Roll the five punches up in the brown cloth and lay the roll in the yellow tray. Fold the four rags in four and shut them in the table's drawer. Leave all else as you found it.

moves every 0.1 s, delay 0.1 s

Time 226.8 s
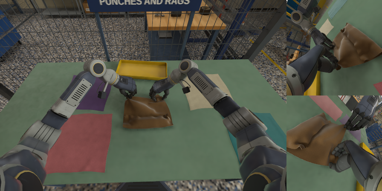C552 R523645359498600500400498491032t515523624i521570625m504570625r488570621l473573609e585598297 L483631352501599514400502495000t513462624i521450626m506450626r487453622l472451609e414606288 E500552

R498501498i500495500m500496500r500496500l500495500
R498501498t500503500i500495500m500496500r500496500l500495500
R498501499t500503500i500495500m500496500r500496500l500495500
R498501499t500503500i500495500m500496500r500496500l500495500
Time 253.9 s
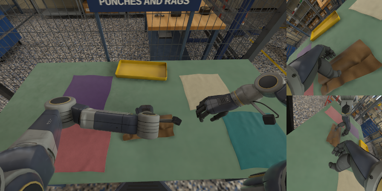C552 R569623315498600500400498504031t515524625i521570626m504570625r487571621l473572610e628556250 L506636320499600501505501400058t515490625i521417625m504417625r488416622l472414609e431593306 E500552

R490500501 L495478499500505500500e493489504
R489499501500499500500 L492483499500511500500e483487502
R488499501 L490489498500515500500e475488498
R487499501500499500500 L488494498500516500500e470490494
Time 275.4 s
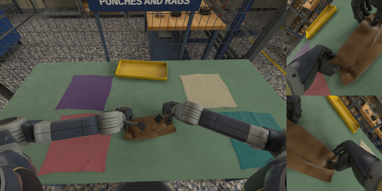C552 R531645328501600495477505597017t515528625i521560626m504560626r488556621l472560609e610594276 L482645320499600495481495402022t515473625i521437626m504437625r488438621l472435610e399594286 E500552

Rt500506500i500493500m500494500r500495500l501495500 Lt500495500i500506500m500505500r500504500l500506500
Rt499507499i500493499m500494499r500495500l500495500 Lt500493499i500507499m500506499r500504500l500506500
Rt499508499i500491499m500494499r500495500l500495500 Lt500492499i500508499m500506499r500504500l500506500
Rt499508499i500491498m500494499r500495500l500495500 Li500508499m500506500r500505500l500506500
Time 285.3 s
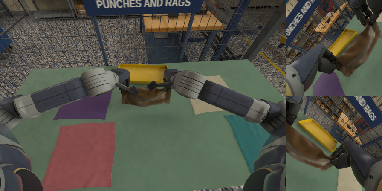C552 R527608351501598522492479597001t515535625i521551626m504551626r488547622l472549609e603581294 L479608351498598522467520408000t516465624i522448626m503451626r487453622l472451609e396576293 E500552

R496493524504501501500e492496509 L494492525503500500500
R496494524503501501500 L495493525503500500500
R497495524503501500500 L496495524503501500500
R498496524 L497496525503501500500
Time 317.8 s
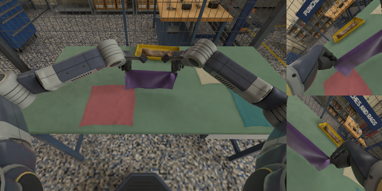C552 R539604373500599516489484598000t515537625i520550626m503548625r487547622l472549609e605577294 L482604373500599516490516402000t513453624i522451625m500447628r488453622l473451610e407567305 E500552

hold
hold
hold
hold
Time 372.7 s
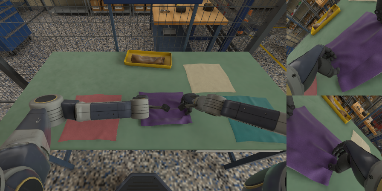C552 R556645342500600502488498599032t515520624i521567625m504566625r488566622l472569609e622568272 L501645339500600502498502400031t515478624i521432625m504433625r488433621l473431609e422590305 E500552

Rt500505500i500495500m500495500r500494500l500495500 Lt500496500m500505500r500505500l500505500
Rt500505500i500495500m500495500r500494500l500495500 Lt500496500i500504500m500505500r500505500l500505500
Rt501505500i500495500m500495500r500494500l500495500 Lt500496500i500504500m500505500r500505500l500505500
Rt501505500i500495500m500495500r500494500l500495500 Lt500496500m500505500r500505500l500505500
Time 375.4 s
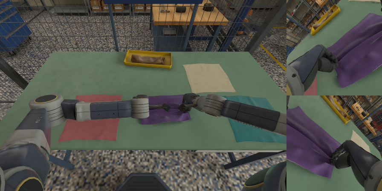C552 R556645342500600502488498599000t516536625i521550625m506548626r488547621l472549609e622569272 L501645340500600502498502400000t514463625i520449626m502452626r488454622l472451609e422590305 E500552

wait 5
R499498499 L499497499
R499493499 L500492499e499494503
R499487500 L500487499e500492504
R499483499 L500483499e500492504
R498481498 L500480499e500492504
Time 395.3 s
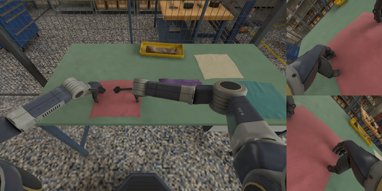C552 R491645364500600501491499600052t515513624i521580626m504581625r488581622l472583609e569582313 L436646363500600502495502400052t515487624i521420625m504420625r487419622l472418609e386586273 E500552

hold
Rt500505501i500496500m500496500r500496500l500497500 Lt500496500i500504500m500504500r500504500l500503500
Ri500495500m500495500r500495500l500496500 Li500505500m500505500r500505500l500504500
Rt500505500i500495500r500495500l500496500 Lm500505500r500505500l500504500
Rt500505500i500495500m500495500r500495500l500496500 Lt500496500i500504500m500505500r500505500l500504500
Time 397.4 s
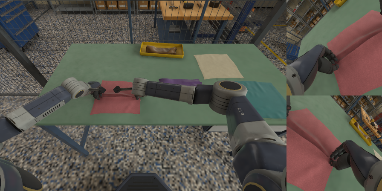C552 R491645364500600502491498600003t515533625i522550625m504553626r488551622l472554610e569582313 L436646363500600502495502400005t515465625i521443625m504447626r487452622l472446610e386586273 E500552

Rt500503499m500494499 Lt500493499i500505500m500506499
Rt501514496i499494498m501496498 Lt500492499i500505500m500502499
Rt503526490i498488495m501493496 Li500505500
Rt504534485i497483493m501492495 Lt500497499i500505499m501503499
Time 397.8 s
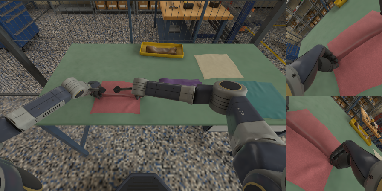C552 R491645364500600502491498600000t516535625i522549625m504550626r488547622l472549610e569581313 L437645363500600502494502400000t516462625i521449626m503449626r487453621l472451610e386586273 E500552

Ri497483492 Lt500485495i500507497m501507498
Rt503533485 Lt502474489i499512495m501510496
Ri497482491m501491495 Lt503465483i498515492m501512494
Rt504533485 Li498514493
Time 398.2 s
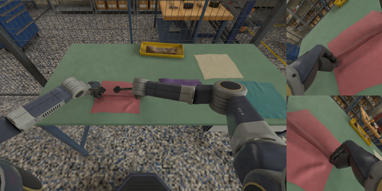C552 R491645364499600502491498600000t515536625i521550626m503550625r488547622l472549610e569581313 L437645363500600502494502400000t516459625i521452625m503451626r487453621l472451610e386586273 E500552

hold
hold
hold
hold
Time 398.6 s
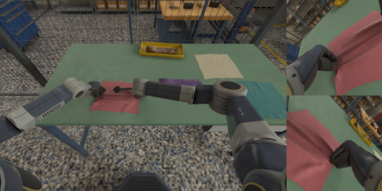C552 R491645364499600502491498600000t515537625i522550626m502549625r488547622l472549610e569582313 L437645363500600502494502400000t515455623i523450625m502451626r487453621l472451610e386586273 E500552

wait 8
R502499499 L499497499
R502494499 L499492499
R502488499 L500487499t504473486
R501482499 L501483499
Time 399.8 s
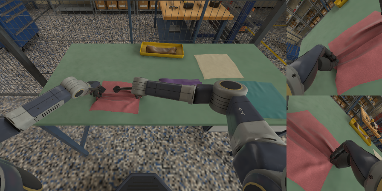C552 R492643364500600502491498600000t516541624i522549625m502549625r488547622l472549610e570580313 L437643362500600502495502400000t515453623i523449626m502453626r487453621l472451610e386585273 E500552

R500479498m503491496e501489503 L501479499
R500477498e500486504 L502477498
R501476499 L502476498
R501477498 L502476498e497485505
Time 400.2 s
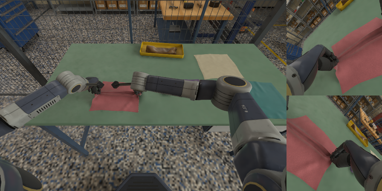C552 R491634363500600502491498600000t516543623i522549625m504549626r488547622l472549610e570576314 L437635362500600502495502400000t515453623i523449626m502453626r487453621l472451610e385581274 E500552

R501476498 L503476498
R501476497 L502477498
R502476497 L502476497
R502477496e502487502 L503476496
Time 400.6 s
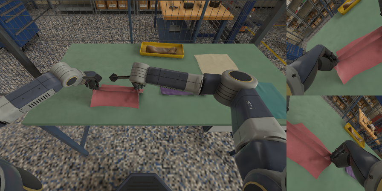C552 R492623363500600502491498600000t517543623i522549625m505549626r488547622l472549610e571571315 L437623362500600502495502400000t515453623i523449626m502453626r487453621l472451610e383575275 E500552

R504478493 L504478493
R506479490 L506480490
R508483486 L508483486e498489500
R509486483 L509485484
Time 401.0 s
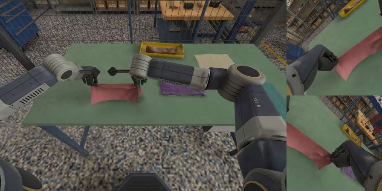C552 R493615360500600502491498600000t517543623i522549625m505550626r488547622l472549610e574567315 L439615358500600502495502400000t515452623i523449626m502454625r487453621l472451610e382570274 E500552

R510489481500501500500 L510488482t504476487
R511491480 L511490481
R511491480e511495497 L511491480
R510491480e511494497 L511491481499501500500
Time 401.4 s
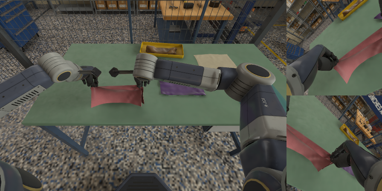C552 R497611352500600502492498600000t517543623i522549625m505550626r488547622l472549610e579565314 L443610351500600502495502400000t515452622i523449626m503454625r487453621l472451610e381568273 E500552

R510492482 L510492482
R509493484 L509493484
R507495487 L507494487
R505496489 L506495490
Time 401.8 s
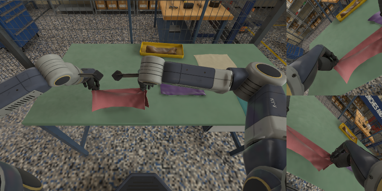C552 R501607344500600502492498600000t517543623i522549625m505550626r488547622l472549610e582564312 L447607343500600502494502400000t515452622i523449626m503454625r487453621l472451610e380567272 E500552

R503497494 L503497494
hold
R501500499
hold
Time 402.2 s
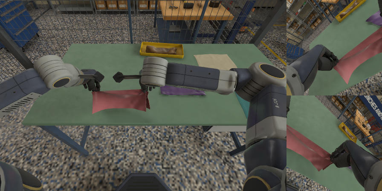C552 R502606343500600502492498600000t517543623i522549625m505550626r488547622l472549610e583564312 L448606342500600501494501400000t515452622i523449626m503454625r487453621l472451610e380567272 E500552

hold
hold
hold
hold
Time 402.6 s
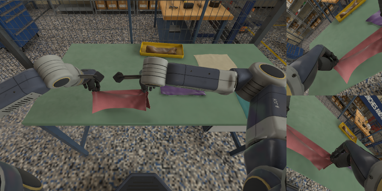C552 R502607343500600502492498600000t517543623i522549625m505550626r488547622l472549610e583564312 L448606342500600501494501400000t515452622i523449626m503454625r487453621l472451610e380567272 E500552

hold
hold
hold
hold
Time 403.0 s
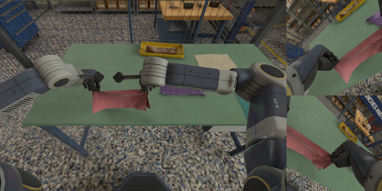C552 R502607343500600502492498600000t517543623i522549625m505550626r488547622l472549610e583564312 L448606342500600501494501400000t515452622i523449626m503454625r487453621l472451610e380567272 E500552

hold
hold
hold
hold
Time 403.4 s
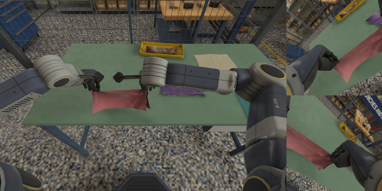C552 R502607343500600502492498600000t517543623i522549625m505550626r488547622l472549610e583564312 L448606342500600501494501400000t515452622i523449626m503454625r487453621l472451610e380567272 E500552

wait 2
B499498500
B498491500
B495481500
B491471499
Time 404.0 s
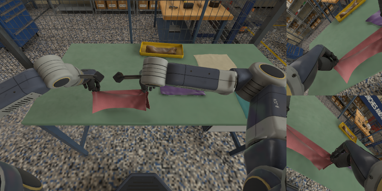C552 R503607342501600502492498600000t517543623i522549625m505550626r488547622l472549610e585564312 L449607342501600501494501400000t515452622i523449626m503454625r487453621l472451610e382567272 E500552

B488461499
B486453499
B485446499
B483442499
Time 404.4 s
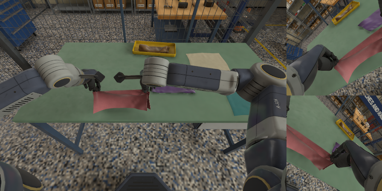C552 R503607342500600502492498600000t517543623i522549625m505550626r488547622l472549610e587564311 L449606342500600501494501400000t515452622i523449626m503454625r487453621l472451610e384567272 E500552

B482438499
B482437498
B482437498
B482439499
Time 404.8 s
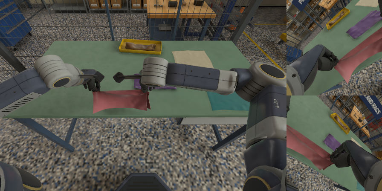C552 R502607343500600502492498600000t517543623i522549625m505550626r488547622l472549610e583564312 L448606342500600501494501400000t515452622i523449626m503454625r487453621l472451610e380567272 E500552

B483442499
B485448499
B487455499
B489464499
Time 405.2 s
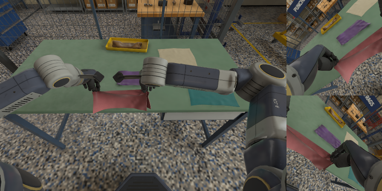C552 R502607343500600502492498600000t517543623i522549625m505550626r488547622l472549610e584564312 L448606342500600501494501400000t515452622i523449626m503454625r487453621l472451610e382567272 E500552

B492473499
B495483500
hold
hold
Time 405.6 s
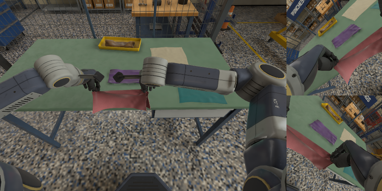C552 R501607343500600502492498600000t517543623i522549625m505550626r488547622l472549610e581564313 L447606342500600501494501400000t515452622i523449626m503454625r487453621l472451610e379567273 E500552

hold
hold
R502499498500501500500
hold
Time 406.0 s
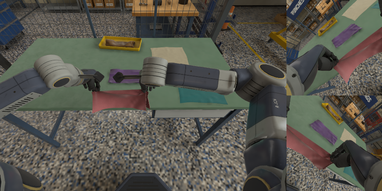C552 R502607343500600502493498600000t517543623i522549625m505550626r488547622l472549610e583564312 L448607342500600501494501400000t515452622i523449626m503454625r487453621l472451610e381567272 E500552

hold
hold
hold
hold
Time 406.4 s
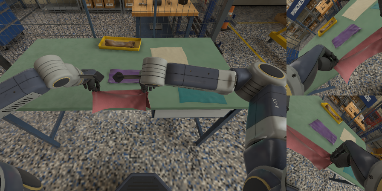C552 R502607343500600502493498600000t517543623i522549625m505550626r488547622l472549610e582564312 L448606342500600501494501400000t515452622i523449626m503454625r487453621l472451610e380567272 E500552

hold
hold
hold
hold
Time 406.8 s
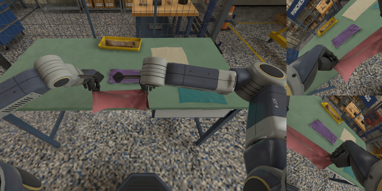C552 R502607343500600502493498600000t517543623i522549625m505550626r488547622l472549610e582564312 L448606342500600501494501400000t515452622i523449626m503454625r487453621l472451610e380567272 E500552

hold
hold
R501502499 L501502499
R502505499499500500500 L502505499499500500500
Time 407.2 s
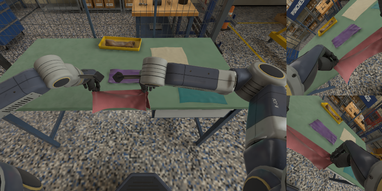C552 R502607343500600502493498600000t517543623i522549625m505550626r488547622l472549610e583564312 L448607342500600501494501400000t515452622i523449626m503454625r487453621l472451610e380567272 E500552

R502508500 L502507500
R502509500499500500500 L503508500499500500500
R503510500499499500500 L503510499498499500500
R503510500499499500500 L503511500
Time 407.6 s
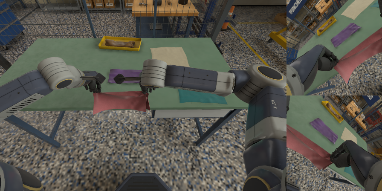C552 R502611343500600500492500600000t517543623i522549625m505550626r488547622l472549610e583567312 L449610342500600499494499400000t515452622i523449626m503454625r487453621l472451610e381569273 E500552

R503512501499500500500 L503511502498500500500
R503513502498500500500 L503512504498500500500
R502513504497499501500 L502511507497500500500
R502513506497499501500e502504498 L501509510496500500500
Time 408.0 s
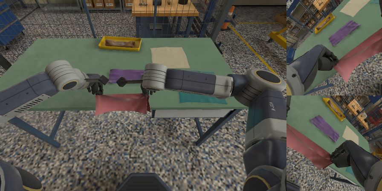C552 R503617344500600496491504600000t517543623i522549625m505549626r488547622l472549610e584570311 L450616345500600495495495400000t515452622i523449626m503454625r487453621l472451610e383572276 E500552

R502511510497500500500 L501508512496500500500
R501508512497500500500 L501507512497500500500
R500507512497500500500 L500507512497500500500e507498512
R501507513496500500500 L500507513497500500500
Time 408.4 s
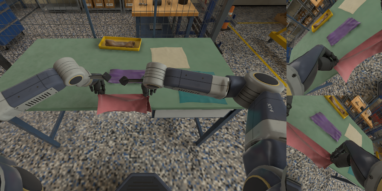C552 R504621349500600491491509599000t517543623i522549625m505549626r488547622l472549610e584571311 L450620350501599489495489401000t515452622i523449626m503454625r487453621l472451610e385572280 E500552

R500507513496500500500 L500508512497500500500
R500508512497500500500 L501509511497500500500
R501509511498500500500 L500509511498500501500
R501509512498500500500 L500509511498500500500
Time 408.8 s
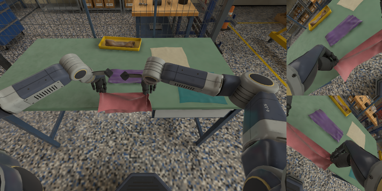C552 R504625354500599486491514599000t517543623i522549625m505549626r488547622l472549610e581573311 L449624355500599485494485401000t515452622i523449626m503454625r487453621l472451610e388572285 E500552

R501509511497500500500 L500509511498499500500
R500509511497500500500 L500509511498500500500
R501509511498500500500e494501502 L500510511497500500500
R501509511498500500500e494500502 L500509511497500500500
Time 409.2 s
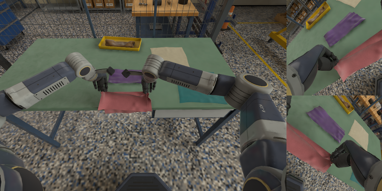C552 R503629360501598482491518598000t517543623i522549625m505549626r488547622l472549610e579574312 L449628360500598481494481402000t515452622i523449626m503454625r487453621l472451610e391574288 E500552

R501509512497500501500 L500509511498500500500
R501510511497501500500 L500509510498500500500
R501509511498501500500 L500509510497500500500
R501508512497500500500 L500509511497500500500
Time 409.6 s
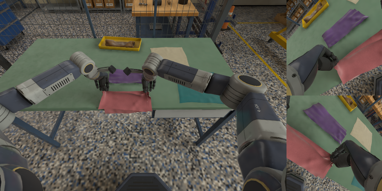C552 R504634365501597477492523597000t517543623i522549625m505549626r488547622l472549610e575575313 L449633365501597477495477403000t515452622i523449626m503454625r487453621l472451610e395575292 E500552

R501508513497500500500 L500509511498500500500e510499511
R501508512497500500500 L500509511498500500500
R501508512497500500500 L500509511497500500500
R501508512497500500500 L500509511497500500500
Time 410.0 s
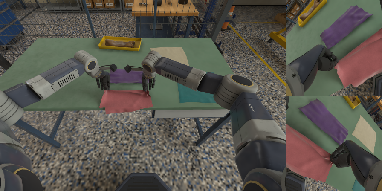C552 R504638371501596472492528596000t517543623i522549625m505549626r488547622l472549610e570576314 L449637371501596471494472404000t515452622i523449626m503454625r487453621l472451610e400575296 E500552

R502508512497500500500 L500509511497500500500
R501507512497500500500 L500508511498500501500
R501506511498500500500 L500507510498500501500
R501505510498500500500 L500505510498499500500
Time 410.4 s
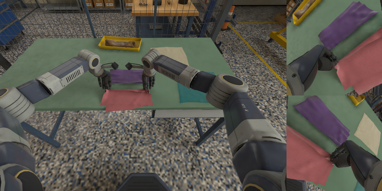C552 R504641376501595467492533594000t517543623i522549625m505549626r488547622l472549610e564577315 L449641375500595468494468405000t515452622i523449626m503454625r487453621l472451610e405576300 E500552

R501504509 L500503509
R501502508499500500500 L500502508499500500500
R501501507 L500502506
R501501505499500500500 L500501505499500500500
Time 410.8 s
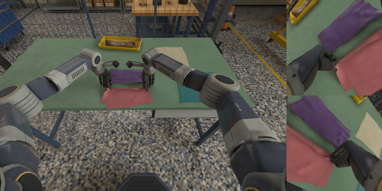C552 R504643380501594465491535593000t517543623i522549625m505549626r488547622l472549610e559577315 L448643379501594465495465406000t515452622i523449626m503454625r487453621l472451610e409577303 E500552

R501501502 L500500503
hold
hold
hold
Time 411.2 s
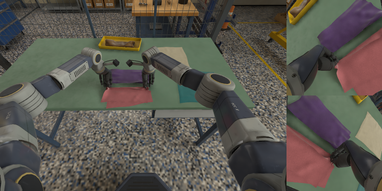C552 R504643381501593464491536593000t517543623i522549625m505549626r488547622l472549610e557577315 L448643381501593464495465407000t515452622i523449626m503454625r487453621l472451610e411577304 E500552

hold
Rt502525488i497483492m500491495
R501499499t501514493i498491496m500498497r499506500l499505501 Lt502487493i497509496m501500498r499494501l499495500
Rt499495499i500508500m499514501r499515501l498516501 Lt501509500i498494499m501485500r499487501l498484501
Rt499480501i500521500m500519501r499523500l499521500 Lt501521502i498481499m500477500r500477501l499476500
Rt499476502i501521500m500516500r500518500l501520499 Lt501527502i499482500m500477502r500483500l501480499
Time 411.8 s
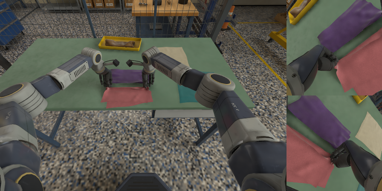C552 R504643382501593464491536593006t515538622i522557625m504561626r487561623l470563611e557577315 L448643381501593464495465407002t515459623i522443625m503441625r486440622l470437610e411577304 E500552

Rt500482502i499515500m500512499r501508499l502512499 Lt500520501i499485500m501487500r501491499l502489499
Rt500493501i499506500r501505499l502506499 Lt499510500m501494500r501494499l502495499
Rt500499500 Ll501498500
Rr500503500
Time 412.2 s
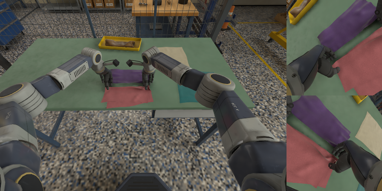C552 R504643382501593464491536593036t515521625i521572625m504572625r487571621l472574609e557577315 L448643381501593465495465407036t515479624i521428625m504428625r487429621l472425609e411577304 E500552

hold
hold
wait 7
R501491501502500500500t500492500i500508500m500508500r500508500l500508500 L501491501502500500500t500507500i500492500m500492500r500492500l500493500
R503481503504500500500e508489501 L501482502504500501500
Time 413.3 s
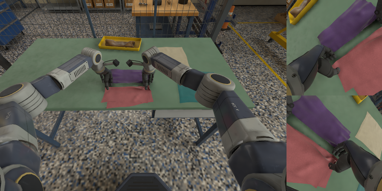C552 R504641382501594466491534594044t515518624i521576626m504577625r487577622l473579609e558576315 L448641381501594466495466406044t515483624i521424625m504423626r488423621l473421609e410576304 E500552

R507476500508500500500 L504476500508500501500l500494500
R511475496511500501500 L508475496511500500500e484492491
R515476491514500501500 L512475492513500500500e482491489
R517477489515500500500 L514477489514500500500
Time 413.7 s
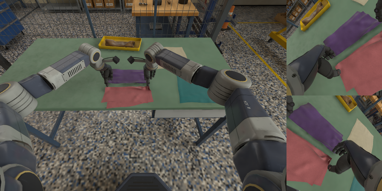C552 R509631381500599484491516598052t515514624i521580626m504581625r487581622l473583609e571572314 L452631380500599483495483402052t515486624i521420625m504420625r488419621l472417609e403572300 E500552

R515480489513500500500 L514480489513500500500
R512484491510500500500 L511484491511500500500
R507491495506500500500 L506491494507500500500
R503497498
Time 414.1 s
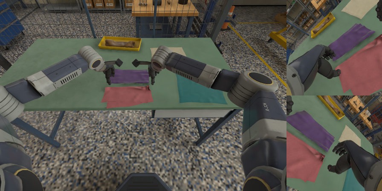C552 R513625379500600497491503600052t515514624i521580626m504581625r487581622l473583609e582571311 L456625378500600497495497400052t515486624i521420625m504419625r488419621l472417609e398572297 E500552

hold
hold
L501499499
hold
R500499498
